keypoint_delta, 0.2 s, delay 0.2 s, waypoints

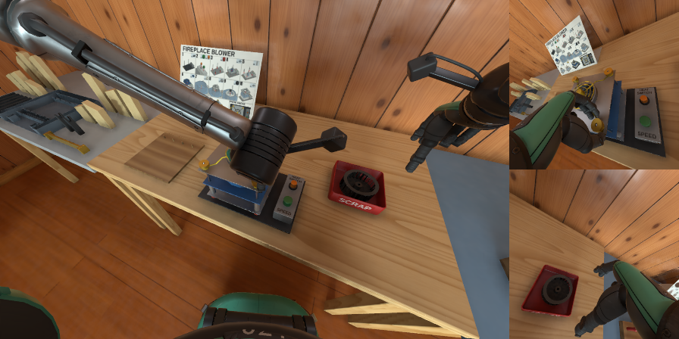R 348 254 272, 0 100 0, 63 0 78, 96, tips 15 -12 123, 23 106 124, 6 106 126, -10 40 66, -22 39 60. L 3 313 242, 2 100 1, 22 1 -97, 33, tips 16 -23 124, 24 -70 125, 7 -71 125, -10 -41 66, -22 -39 59. Base. Head 4 41. Camera 481, -1 75 66, 100 1 0

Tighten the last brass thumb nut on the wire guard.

R500499500t500500500i500500500m500501500r500500500l500500500 L501500500518500513478501483t500500500i500500500r500500500l500500500 B500500500
